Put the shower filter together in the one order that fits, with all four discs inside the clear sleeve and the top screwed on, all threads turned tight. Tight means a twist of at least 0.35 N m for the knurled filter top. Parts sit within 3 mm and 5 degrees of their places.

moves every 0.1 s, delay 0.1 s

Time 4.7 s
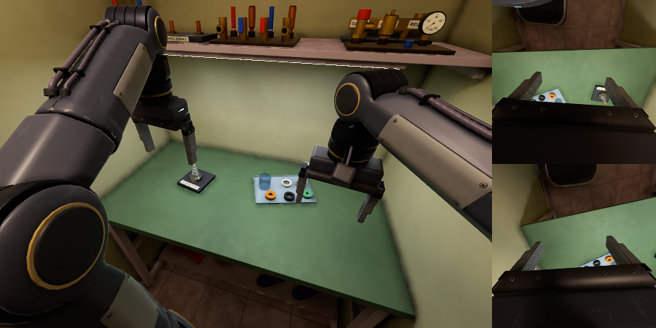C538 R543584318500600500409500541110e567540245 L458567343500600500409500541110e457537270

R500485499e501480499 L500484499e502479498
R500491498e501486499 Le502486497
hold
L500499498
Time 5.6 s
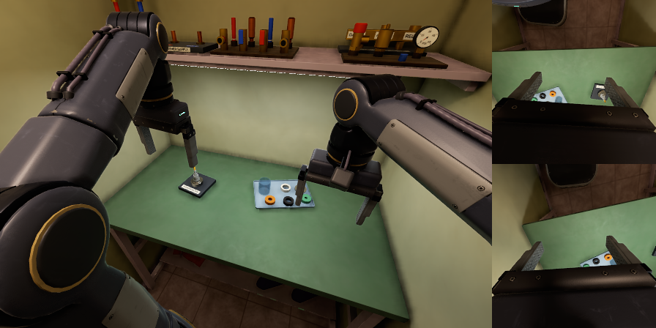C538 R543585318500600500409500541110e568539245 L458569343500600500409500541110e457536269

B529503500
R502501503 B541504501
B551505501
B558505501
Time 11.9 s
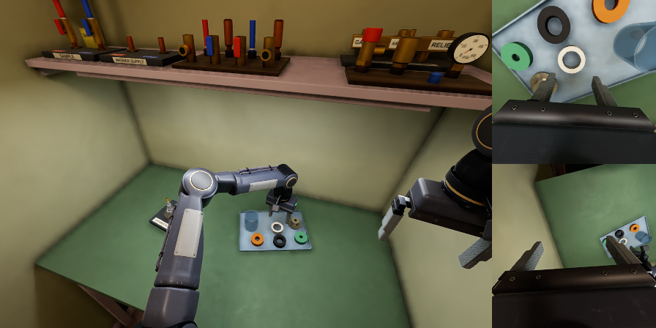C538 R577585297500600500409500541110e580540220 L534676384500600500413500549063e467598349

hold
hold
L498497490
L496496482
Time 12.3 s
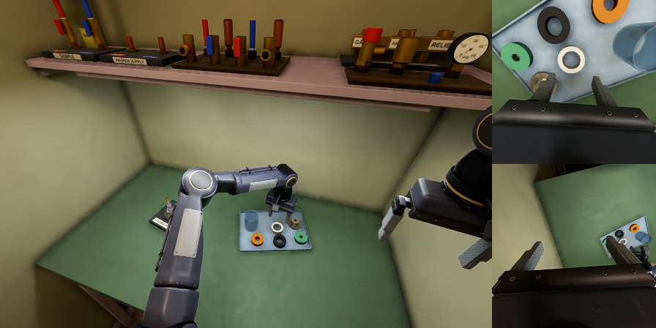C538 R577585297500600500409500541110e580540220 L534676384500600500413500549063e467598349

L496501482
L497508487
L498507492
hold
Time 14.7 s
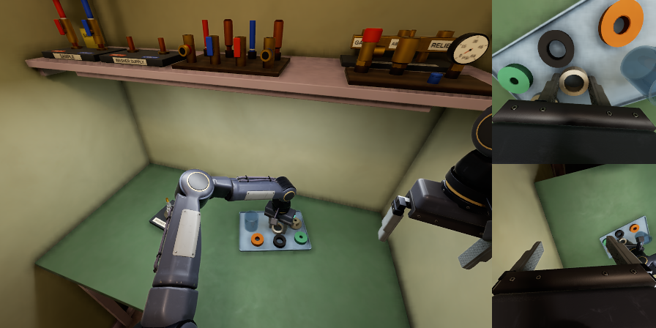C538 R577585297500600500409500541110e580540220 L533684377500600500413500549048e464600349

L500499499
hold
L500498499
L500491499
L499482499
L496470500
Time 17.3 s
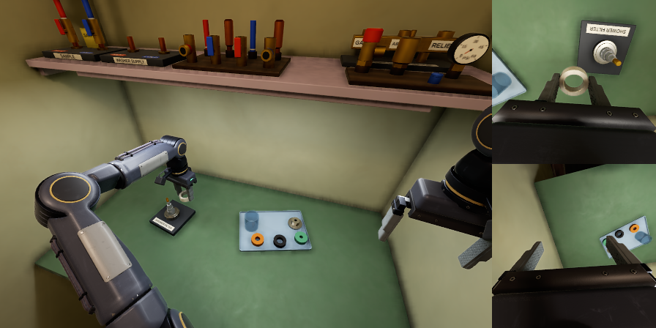C538 R577585297500600500409500541110e580540220 L438649390500600500413500549048e412577318

L455499505
L468504504
L480507501
L491505500
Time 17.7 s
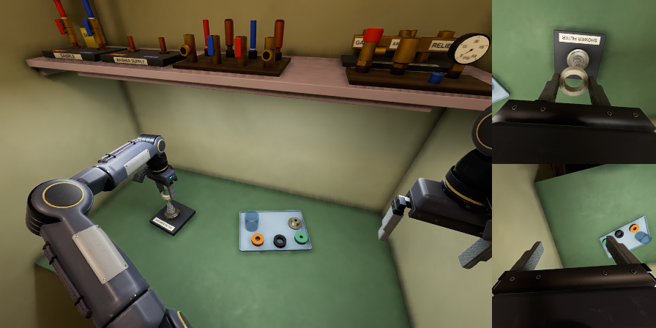C538 R577585297500600500409500541110e580540220 L421649392500600500413501549048e408580316

L498501499
L501499499
hold
hold
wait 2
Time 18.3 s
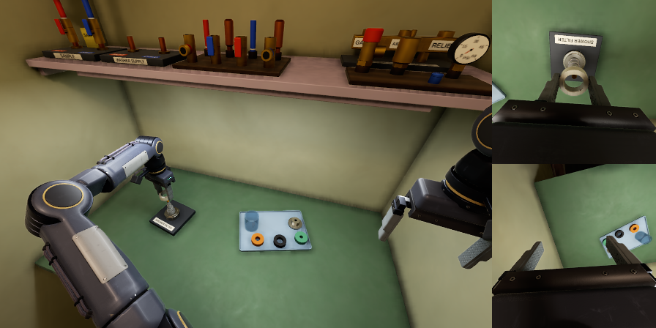C538 R577585297500600500409500541110e580540220 L419650393500600500413500549048e407580316

L502498499
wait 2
L500499498
hold
L500503499
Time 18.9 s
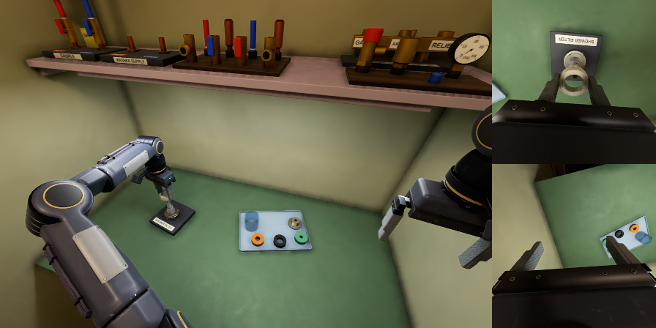C538 R577585297500600500409500541110e580540220 L420650393500600500413500549048e407580316

L500511499
L500519499
L500526498
L500530498e494515504
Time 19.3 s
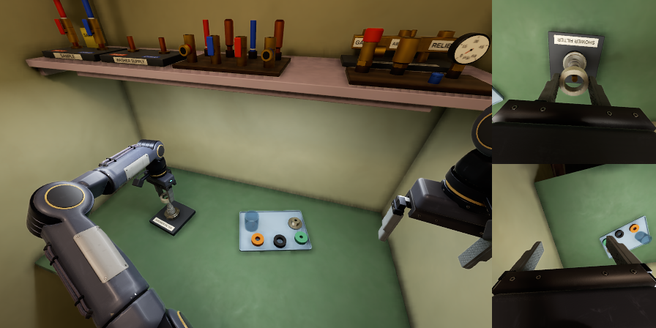C538 R577585297500600500409500541110e580540220 L420654393500600500413500549048e406582317

L500529499e494516504
L501524499
L501516499
L501511499
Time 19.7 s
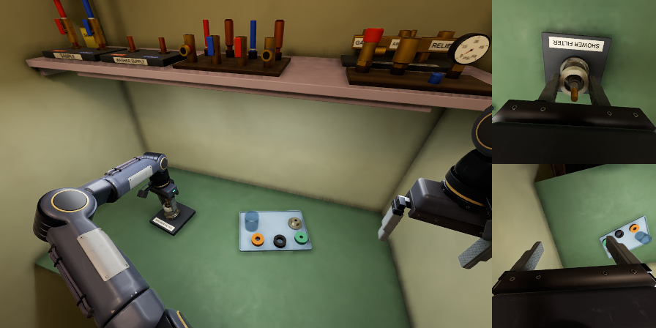C538 R577585297500600500409500541110e580540220 L420668392500600500413500549048e404588319

L500509499
L500508498
L501508498
L501505498
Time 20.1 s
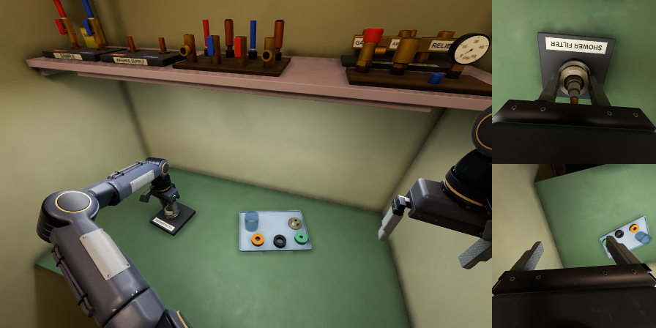C538 R577585297500600500409500541110e580540220 L419673393500600500413500549048e404590319

L501502498
hold
hold
L500499499
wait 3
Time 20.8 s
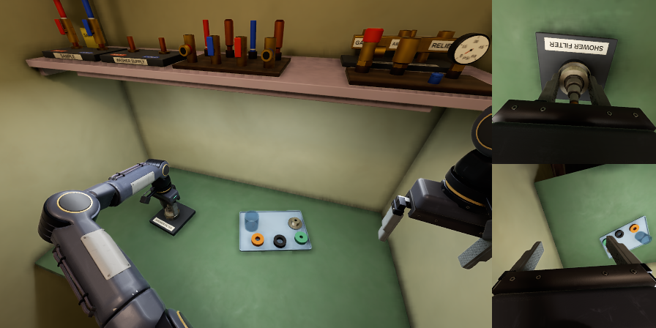C538 R577585297500600500409500541110e580540220 L419674393500600500413500549048e404591320

L501499499500500500515
hold
hold
hold
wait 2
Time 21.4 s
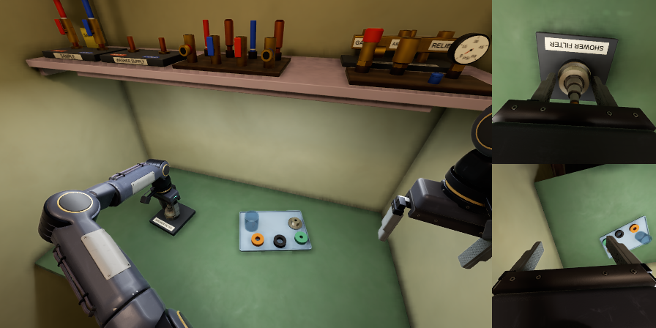C538 R577585297500600500409500541110e580540220 L420674393500600500413500549063e404591320

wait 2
L500490498
L500479498
L501465498
L504456498
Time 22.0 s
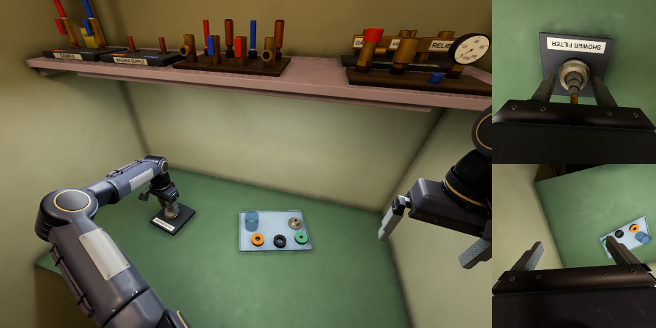C538 R577585297500600500409500541110e580540220 L419669392500600500413500549063e404589319

L513454496500499500500e507479493
L524458493500498500500e509479494
L538473489500498500500e510481496
L547488487500498500500e511486499
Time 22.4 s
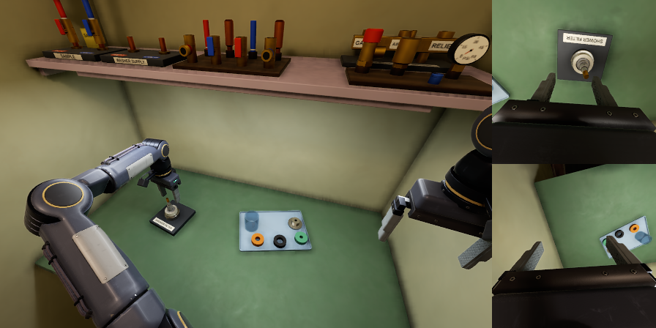C538 R577585297500600500409500541110e580540220 L427651391500600500412500547063e408579316

L551499486500498500500e511491503
L551505485500498500500e511494506
L551508486500498500500e512496509
L552509485500498500500e514498512
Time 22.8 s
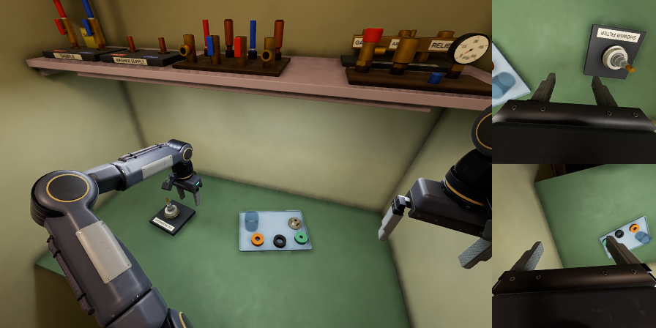C538 R577585297500600500409500541110e580540220 L446650386500600500411500545063e412574317

L550508486500498499500e514500513
L551508485500498499500e516502515
L551508485500498500500e519503517
L551508485500498500500e521504519
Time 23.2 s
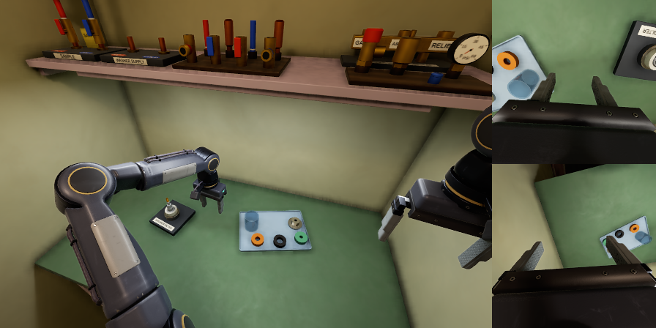C538 R577585297500600500409500541110e580540220 L471655379500600500409500542063e419574322

L552508486500498500500e523505520
L551508486500498499500e526507520
L551508486500498499500e528507519
L550508486500498500500e531508519
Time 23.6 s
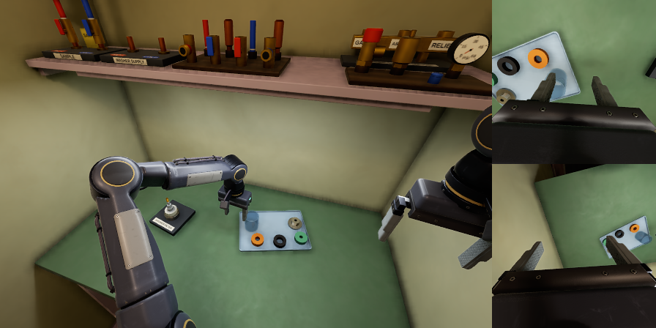C538 R577585297500600500409500541110e580540220 L493659373500600500408500539063e429576331

L551508485500498500500e534510520
L550508486500498500500e535510518
L550511486500498499500e538512517
L549515486500498499500e538514515
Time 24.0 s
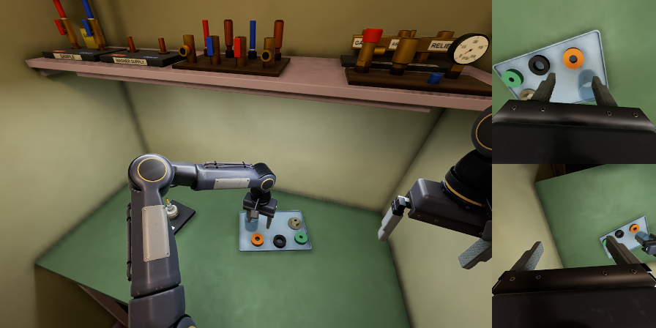C538 R577585297500600500409500541110e580540220 L515663367499600500407500536063e444580339

L543521487e537517513
L535525490501499500500e532519511
L522525493
L510521497
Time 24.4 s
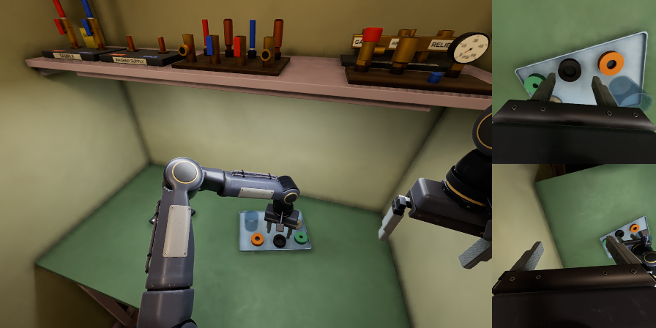C538 R577585297500600500409500541110e580540220 L532673362499600500406499534063e460587345

L502511499
L500503499
hold
hold
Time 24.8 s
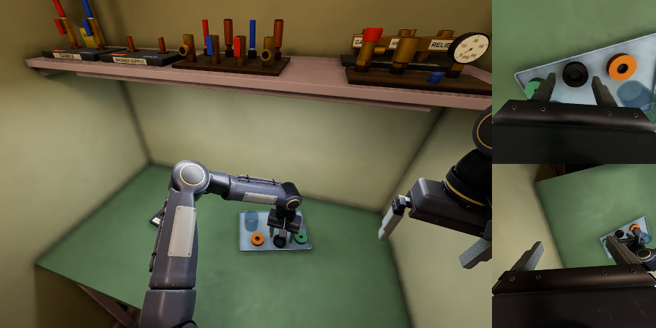C538 R577585297500600500409500541110e580540220 L534677362500600500406500534063e463590346

hold
hold
L499499500
L498499500
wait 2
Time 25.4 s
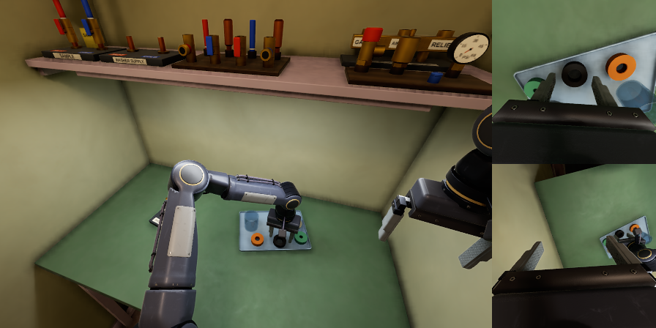C538 R577585297500600500409500541110e580540220 L533677362500600500406500534063e462590346

hold
L500505499
L500510499
L500511499
L500510499
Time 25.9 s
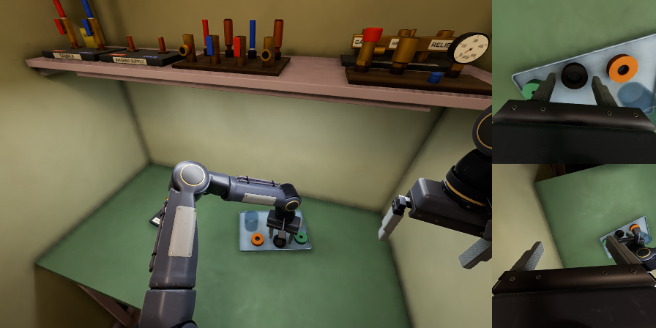C538 R577585297500600500409500541110e580540220 L533680362500600500406500534063e463591346

L500509500
L499508500
L499504499
hold
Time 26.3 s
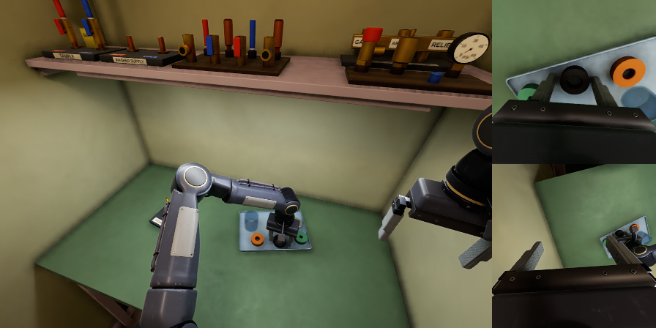C538 R577585297500600500409500541110e580540220 L534684362500600500406500534063e464593347

hold
L500499499500499500482
hold
hold
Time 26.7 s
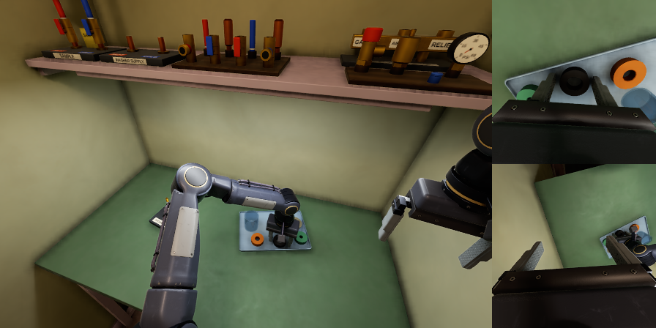C538 R577585297500600500409500541110e580540220 L534684362500600500406500533063e464593347

hold
hold
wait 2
L500499500500500500497
hold
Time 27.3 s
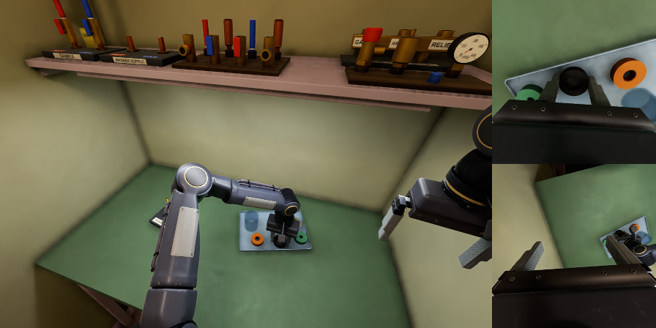C538 R577585297500600500409500541110e580540220 L534684362500600500406500533048e464593347

hold
hold
L499491499
L498481499
L495469500e490486495
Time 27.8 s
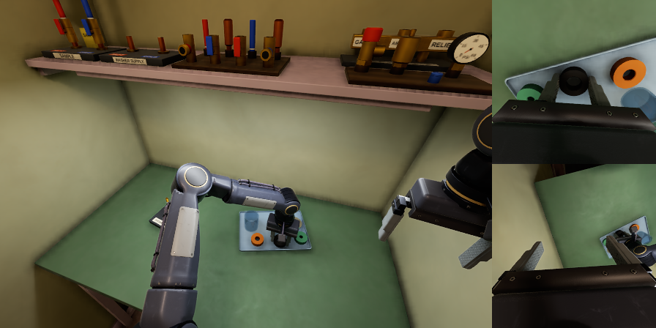C538 R577585297500600500409500541110e580540220 L533683362500600500406500533048e464592347

L489461502e484483493
L476460506
L464465509
L455475511
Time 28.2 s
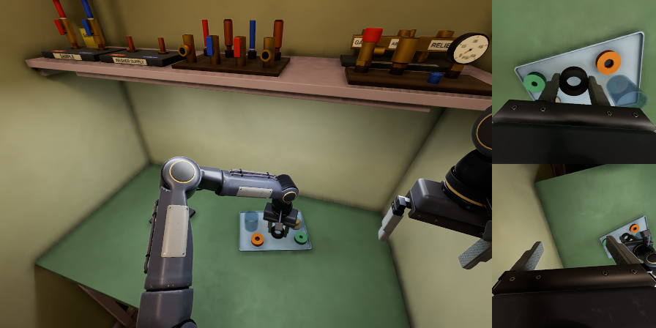C538 R577585297500600500409500541110e580540220 L530670363500600500406500533048e457584344

L450483512e461488485
L449488512e461492485
L449490513
L449491513
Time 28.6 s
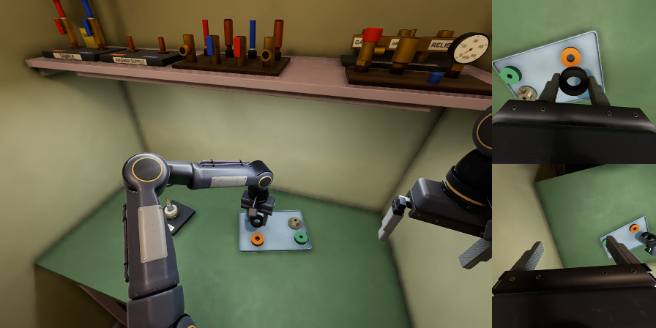C538 R577585297500600500409500541110e580540220 L508660369500600500406500533048e440578337

L449491513
L449491513e472495481
L450491512e474498482
L449492513e477497482
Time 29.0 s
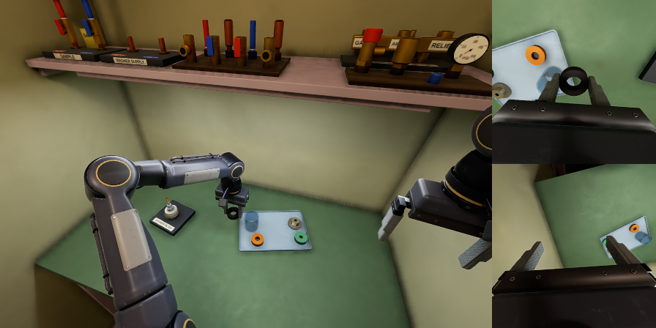C538 R577585297500600500409500541110e580540220 L488657374500600500406500533048e427574328

L449491513e480497483
L450491512
L449491512
L450491512
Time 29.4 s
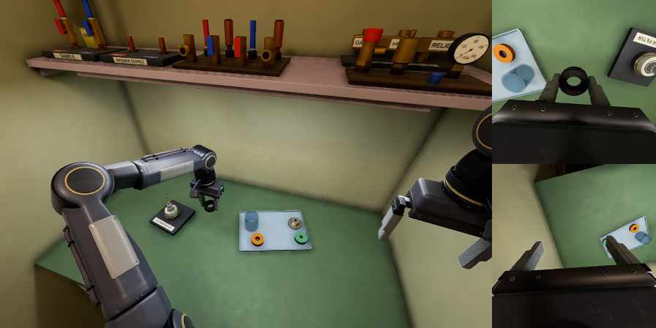C538 R577585297500600500409500541110e580540220 L463653381500600500406500533048e418573320

L449491513e486504491
L449492513e486507493
L449493513e488508495
L451495512e491509498
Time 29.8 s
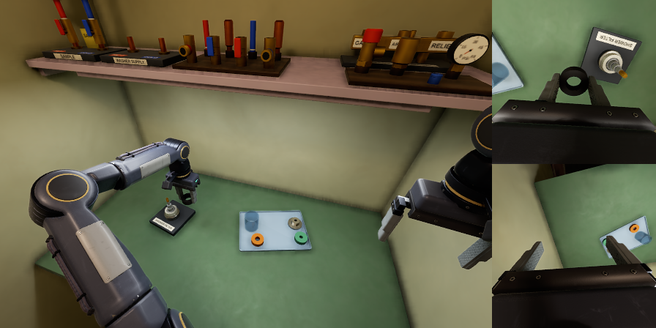C538 R577585297500600500409500541110e580540220 L441649387500600500406500533048e412574316

L456498510e492511500
L467504507
L480508504
L491506502
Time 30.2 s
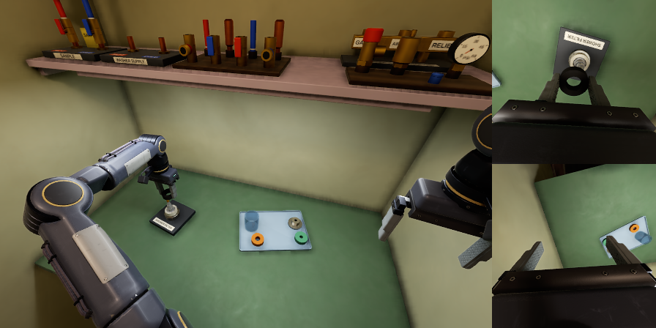C538 R577585297500600500409500541110e580540220 L422649392500600500406500533048e408578316

hold
hold
hold
hold
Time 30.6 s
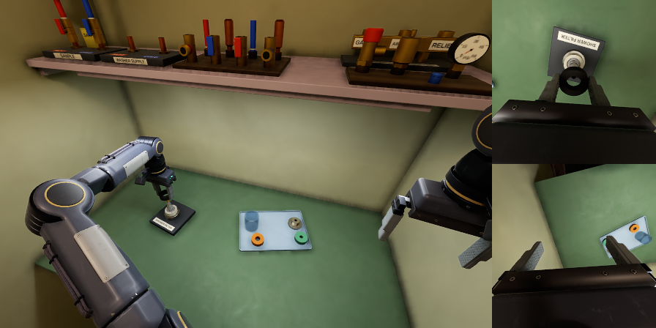C538 R577585297500600500409500541110e580540220 L419651393500600500406500533048e408580316

hold
L501498498
L502498498
hold
hold
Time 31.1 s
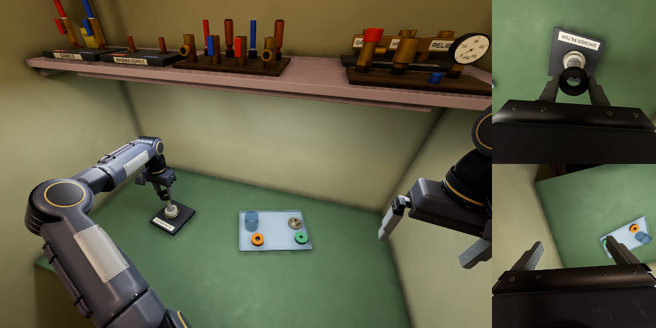C538 R577585297500600500409500541110e580540220 L420651393500600500406500533048e408579316

hold
L500499498495500502500
L499499498489500504500
L500499499485501505500
L500498499484500505500
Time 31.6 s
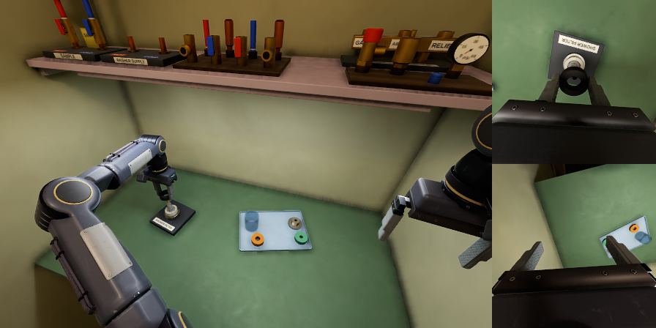C538 R577585297500600500409500541110e580540220 L420651393497600492406500533048e410581320

L500498498485500505500
L500498498487500505500
L500498498492500503500
hold
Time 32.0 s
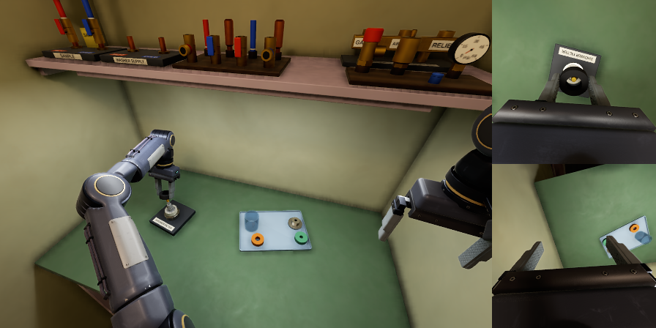C538 R577585297500600500409500541110e580540220 L419650392490595470406501533048e419588332

hold
hold
L501507499
L501517499
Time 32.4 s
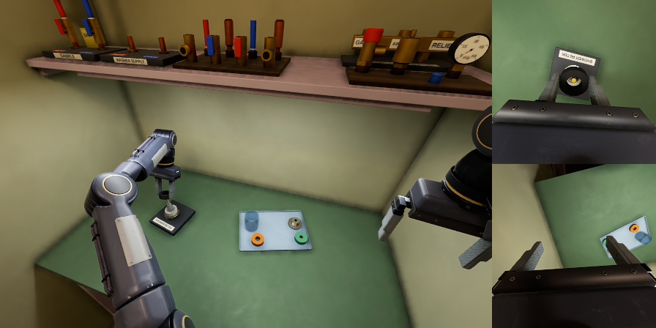C538 R577585297500600500409500541110e580540220 L419650392489594467406501533048e420589333

L500526499
L500529499
L500524498e495513502
L500515498
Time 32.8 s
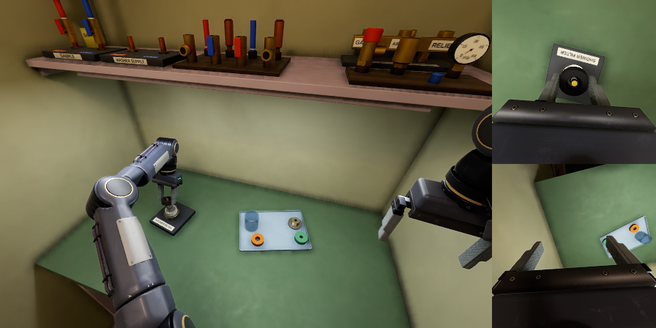C538 R577585297500600500409500541110e580540220 L419659392489594467406501533048e419593334

L501511499
L501509499
L501512498
L500515498
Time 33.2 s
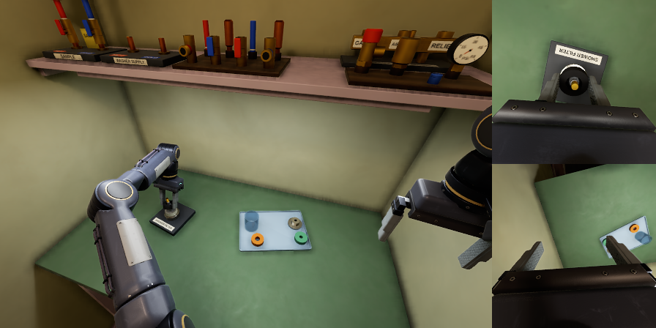C538 R577585297500600500409500541110e580540220 L419666393489594468406500533048e418596335

L500510496499500500500
hold
hold
hold
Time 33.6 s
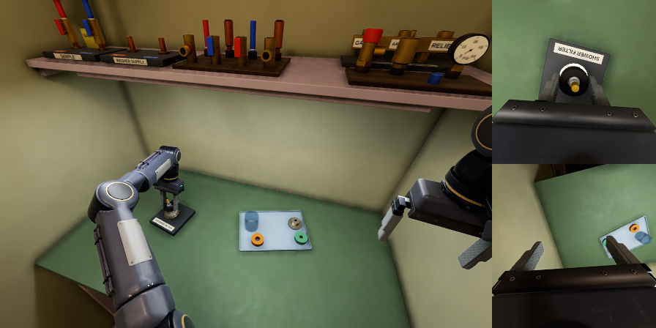C538 R577585297500600500409500541110e580540220 L419668393489594469406500533048e418597335

L500502497501500499500
L500500497503500499500
L500499497506500498500
L500497497509500496500
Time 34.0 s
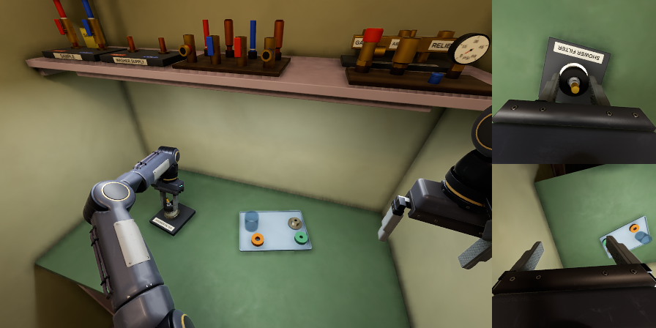C538 R577585297500600500409500541110e580540220 L419669393490596472406500533048e417596333

L500497498512500496500
L500497498512500496500
L500497498511500496500e484492481
L500497498508500497500
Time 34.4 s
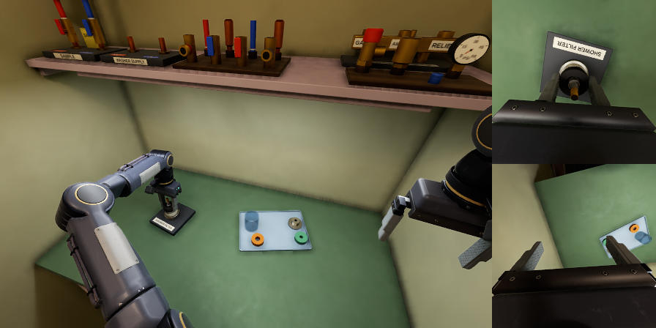C538 R577585297500600500409500541110e580540220 L419668392496599489406500533048e410590325

L500498498504500498500
hold
hold
L501500499498500501500
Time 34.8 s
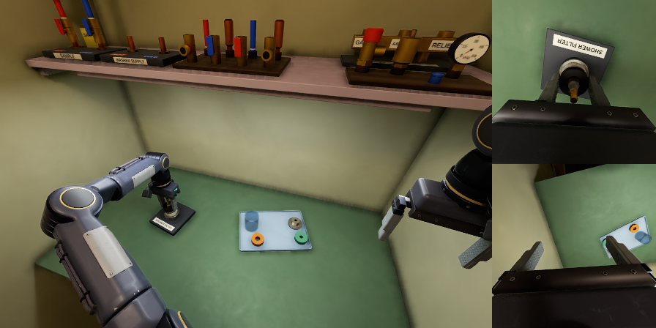C538 R577585297500600500409500541110e580540220 L419668392499600495406500533048e406588321

L501503499497500502500
L501505499
L500504499499500500500
L500502498
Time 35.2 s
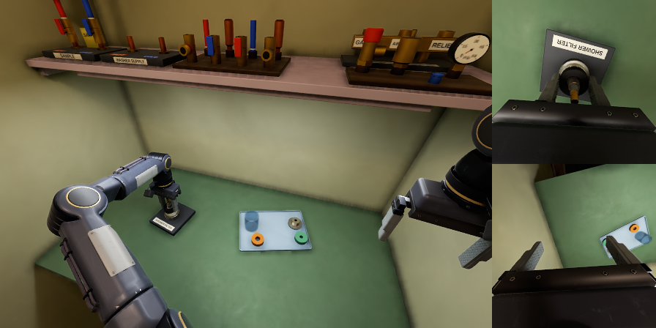C538 R577585297500600500409500541110e580540220 L419670392497600492406500533048e407590323

hold
hold
L500499499500500500515
hold
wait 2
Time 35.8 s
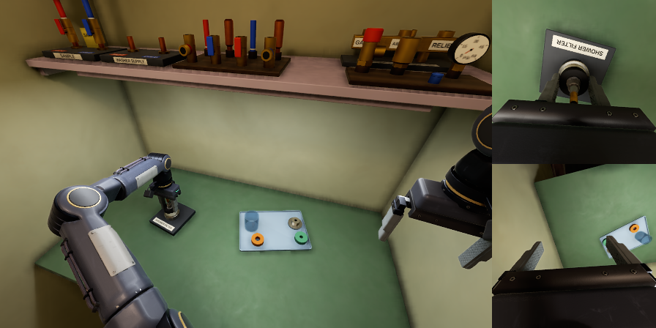C538 R577585297500600500409500541110e580540220 L419670392498600492406500533049e407590323

hold
hold
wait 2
L501490498
L501480498
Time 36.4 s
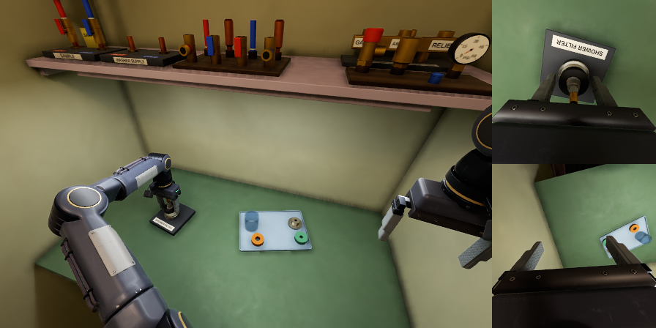C538 R577585297500600500409500541110e580540220 L419670392498600492406500533063e407590323

L502467499
L505460498
L518461494501500500500e506480493
L532470489e506481492
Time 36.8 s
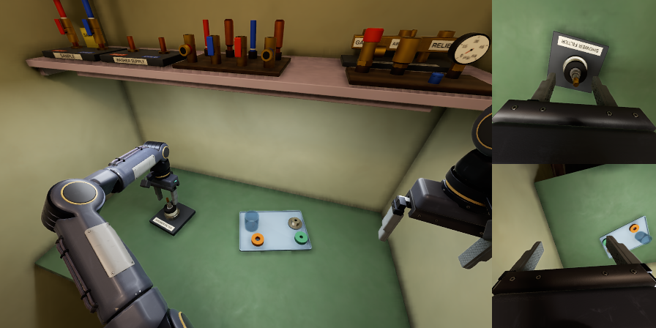C538 R577585297500600500409500541110e580540220 L421656392497600492406500533063e409584321

L542486485501500500500e507484495
L547500484e507489498
L549508484501500499500e507494502
L548512485501500499500e508497505
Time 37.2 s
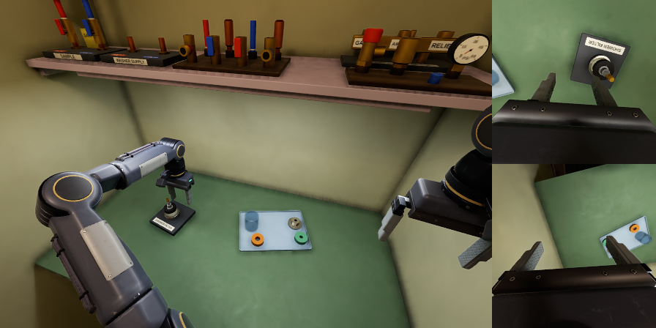C538 R577585297500600500409500541110e580540220 L440652386497600494406500533063e412577319

L547513485501500499500e509499508
L548513484501500499500e511500510
L547514484e512501511
L548514484502500499500e514503514
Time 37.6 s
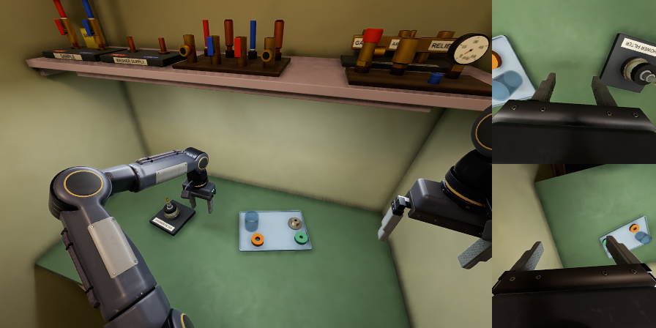C538 R577585297500600500409500541110e580540220 L460658380498600496406500533063e416576321

L547513485e515504515
L546513485e518506517
L547513484501500499500e521507518
L547513485e523508519
